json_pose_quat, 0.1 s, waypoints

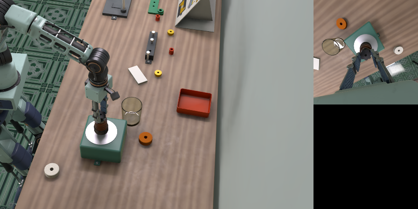R 469 -211 1101, 0 1 -100, -42 -91 0, 37. Base. Camera 617 -1240 2388, 4 65 -76, 100 2 7
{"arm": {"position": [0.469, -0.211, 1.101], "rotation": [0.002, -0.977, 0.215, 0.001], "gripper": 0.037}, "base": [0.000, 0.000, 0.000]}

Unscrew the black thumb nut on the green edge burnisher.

{"arm": {"rotation": [0.002, -0.963, 0.270, 0.001], "gripper": 0.048}}
